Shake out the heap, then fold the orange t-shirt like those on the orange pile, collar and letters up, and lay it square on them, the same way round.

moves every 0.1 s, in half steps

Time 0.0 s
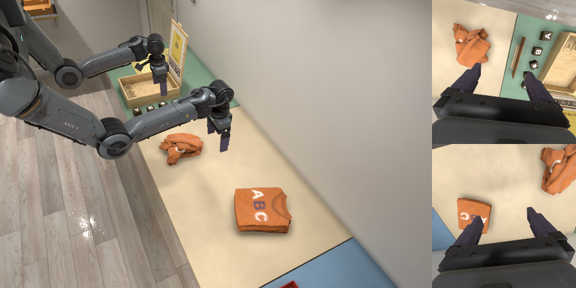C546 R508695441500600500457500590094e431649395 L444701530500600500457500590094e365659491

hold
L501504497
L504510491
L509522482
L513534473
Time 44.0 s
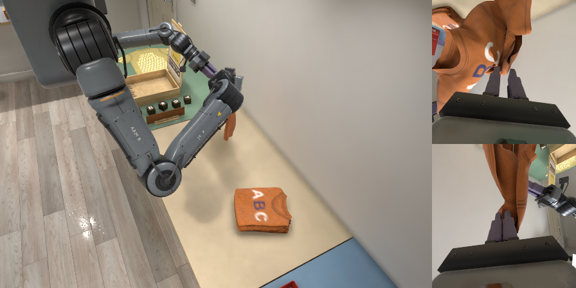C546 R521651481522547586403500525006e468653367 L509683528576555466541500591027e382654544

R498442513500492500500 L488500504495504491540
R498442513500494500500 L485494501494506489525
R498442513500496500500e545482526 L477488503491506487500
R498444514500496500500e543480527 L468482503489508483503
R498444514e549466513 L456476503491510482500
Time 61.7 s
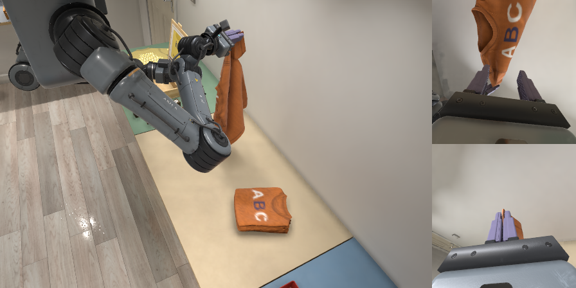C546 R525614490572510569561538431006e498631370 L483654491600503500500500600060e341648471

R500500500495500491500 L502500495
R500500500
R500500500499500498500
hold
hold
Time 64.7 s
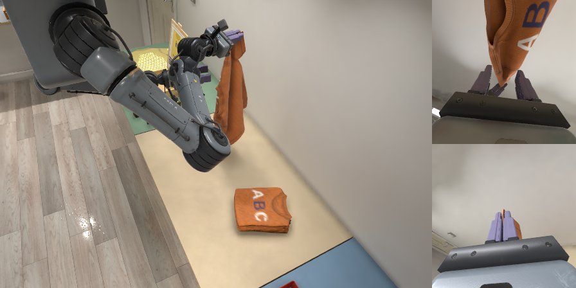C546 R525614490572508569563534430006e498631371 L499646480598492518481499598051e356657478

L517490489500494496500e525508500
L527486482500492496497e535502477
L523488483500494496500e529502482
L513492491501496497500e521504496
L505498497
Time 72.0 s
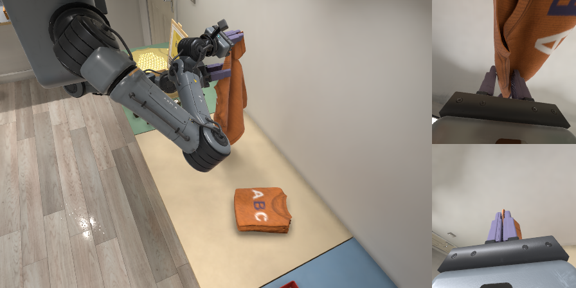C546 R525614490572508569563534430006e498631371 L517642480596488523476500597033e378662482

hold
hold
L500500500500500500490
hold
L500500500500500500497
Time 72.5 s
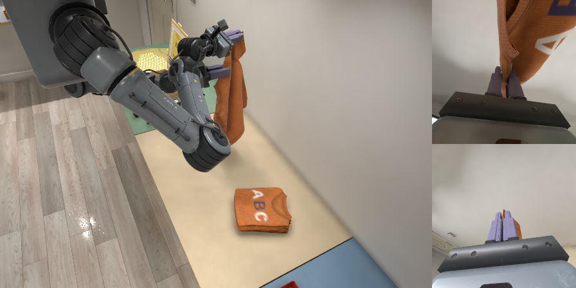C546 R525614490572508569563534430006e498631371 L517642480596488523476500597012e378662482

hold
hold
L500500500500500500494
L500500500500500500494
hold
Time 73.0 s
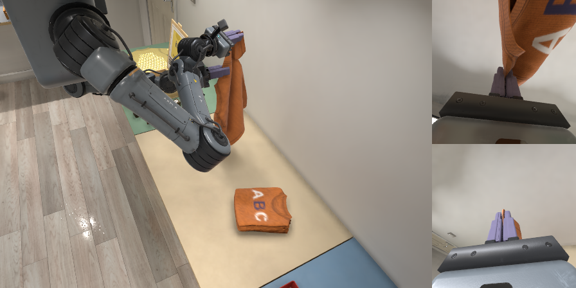C546 R525614490572508569563534430006e498631371 L517642480596488523476500597007e378662482

hold
hold
hold
hold
hold
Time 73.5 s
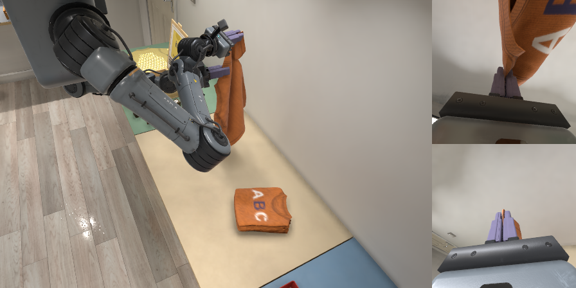C546 R525614490572508569563534430006e498631371 L517642480596488523476500597007e378662482

hold
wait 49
R500500500500500500524
hold
hold
hold
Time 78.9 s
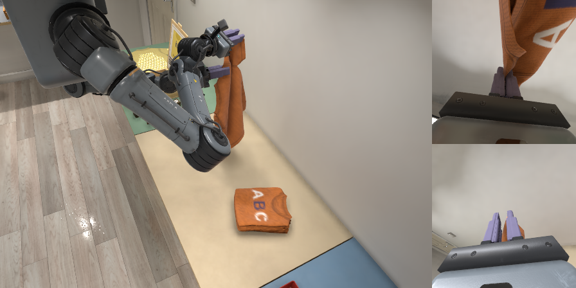C546 R525614490572508569563534430023e498631371 L517642480596488523476500597007e378662482

hold
hold
R500500500500500500515 L500498500
hold
hold
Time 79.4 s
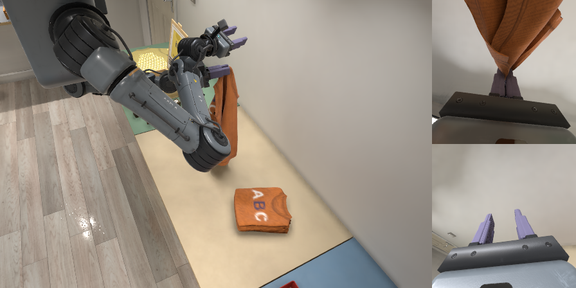C546 R525614490572508569563534430045e498631371 L517642480596488523476500597007e378662482

hold
hold
hold
R503500496501500502500
R503498489502500504500 L499502503
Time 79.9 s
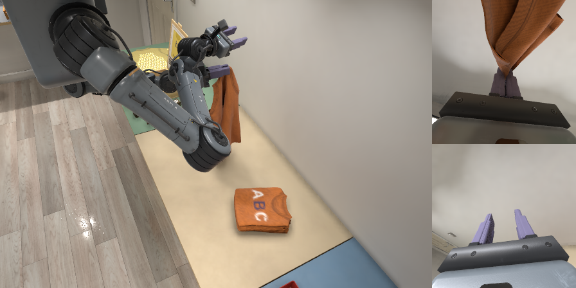C546 R525614490572508569563535430045e498631370 L517642480596488523476500597007e378662482

R510496477506502508500 L499502507
R516494462513502511500 L498504513500498500500
R520494451517502516504 L497504515
R520496447521502518500 L497504515499498503500
R514498454522502520505 L497504520
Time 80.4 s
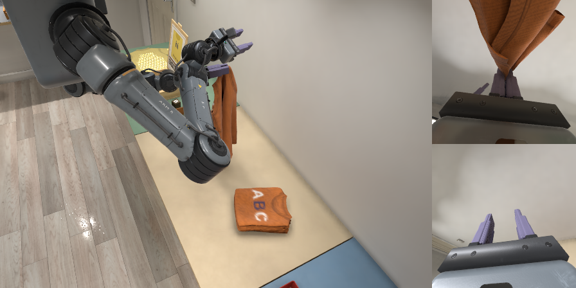C546 R529613479572508569556551435049e496625356 L516643483596489525475500597007e377662483

R508502469522502520500 L495502521499498503500
R502506478522502520500 L494500523
R501512481520502521500 L495498525500496500500
R500518482520502521500 L493496526
R500522482523502522500 L494496528500498500500
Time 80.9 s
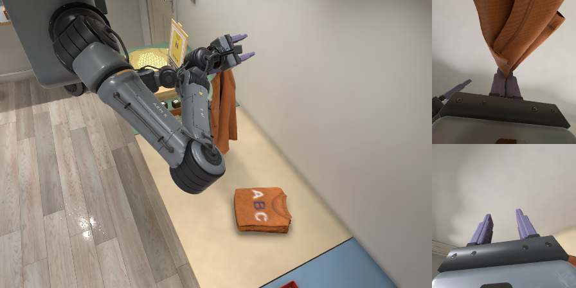C546 R530615473572509569542573446050e492622347 L515642490596490527473500596007e375663486

R498528483523502522500 L493496531501498502500
R499530485522502520500 L492492529
R497534486522502520503e489498483 L491492530498498501500
R495538487520502521500e491498487 L491494530498496501500
R495540487520502521500e485506488 L494492528
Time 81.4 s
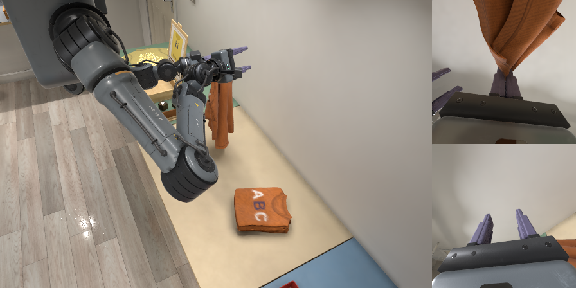C546 R530624468571509570525590463050e489622343 L513641498595491529471500596007e373663489

R495542487522502520500 L492492529500498500500
R494544488522502520500 L492492529500498500500
R492544489520502521500 L493492526501496502500
R493544490520502521500 L494490523
R493544490522502520500 L494492523500498500500
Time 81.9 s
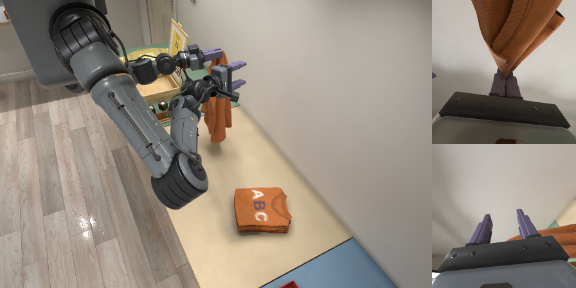C546 R528636465571509570505598482053e483625340 L511638505595492531469500595007e372664492

R491544491522502520500 L494494523500498500500
R491542491520502521500 L496492518498498501500
R489540492520500521500 L498494514498498501500
R488538495522502520500 L498496513500496500500
R488534495522502520500 L498496513
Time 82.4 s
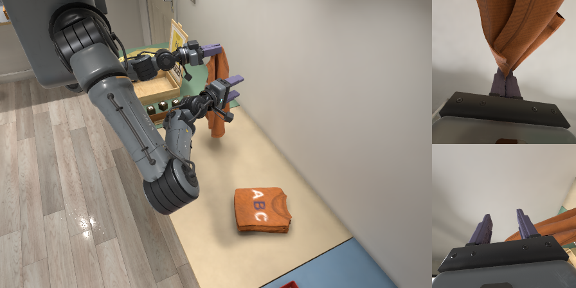C546 R525648463570509571485599503053e479628339 L510637510594493533466500594007e372664493

R487534496520502521500 L500494509
R486532498520504521500 L501494506499500503500
R485532501522504520500 L499496507499498503500
R483532502522504520500 L499496507
R481532503520502521500e489518510 L500496504
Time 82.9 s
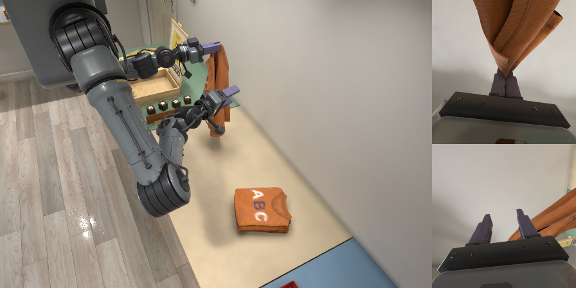C546 R521657462570508571466591523053e474634341 L510636512594494535465500594007e373664493

R479532507521502523500e489520513 L501496506
R478532509522504520500e483526516 L501496506500498500500
R474534511522504520500 L498496505
R475532513520504521500 L500496504
R474532516520502521500 L501498506
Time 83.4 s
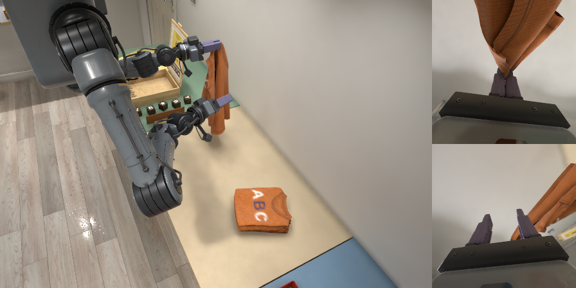C546 R514666465571508570450576542053e470640345 L509635514593494535464500593007e373664493

R473530517522502520500 L501496506499498503500
R471532518522504520500
R470532520520504521500 L499496503
R467532524520502521500 L500496504
R467530524522504520500 L500496504500498500500
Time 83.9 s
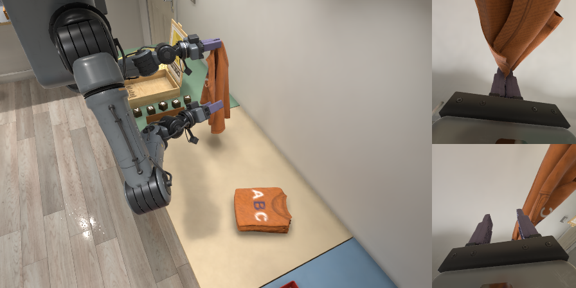C546 R506675470571508570438554557053e462648351 L510634515593495536464500593007e374664493

R466532525523504522500 L500498504
R464532526520502521500 L499498503
R463532528520502521500 L501498502
R463530528520504521500 L501498502
R461532529520504521500e469522536 L499498503498498501500
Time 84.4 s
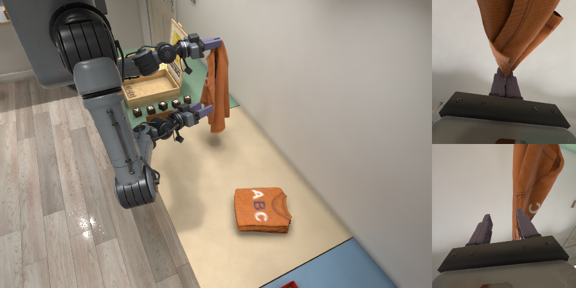C546 R496683478572508569432528568053e453656359 L510633516593495537463500593007e375664493

R460530532522502520500 L499498503
R462528531519502519500 L501498502
R465526527516502518500 L501498502501498502500
R474520523515502515500
R482514514509502509500
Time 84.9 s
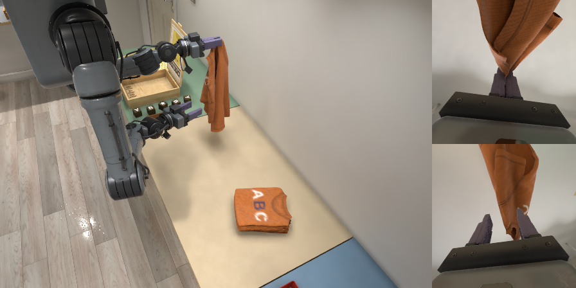C546 R487691486572509569431503572053e444660368 L510633516592496539461500592007e376664491

R489508508505502504500
hold
hold
hold
hold
hold
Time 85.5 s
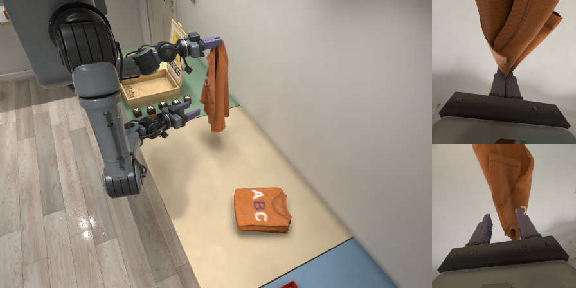C546 R485692487572509568431500573053e442661369 L510633516592497539461500592007e376664491

R504498500500496500500
R509496500498492501500
R516494501496486502500
R521492501496478502497
R527488500496474502500
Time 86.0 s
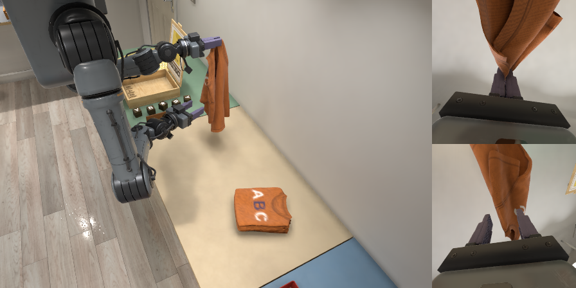C546 R489690487563511577422501563053e450658364 L510633516592497539461500592007e376664491

R530486500497470504500
R530484500496468505500
R530486498495470503500
R529488499495472503500
R524490499496476502500
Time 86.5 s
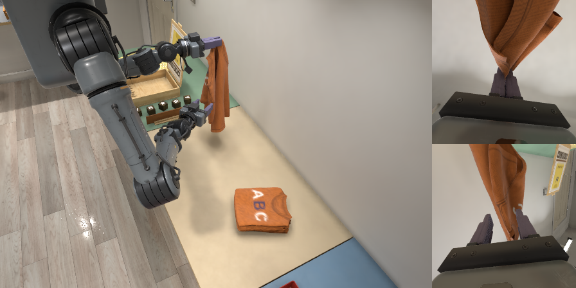C546 R497686487539516591408500540050e468648354 L510633516592496539461500592007e376664491

R517492498498482501500e541470488
R508496498498490501497
R504498500498496501497
R500500500498498501497
R500500500
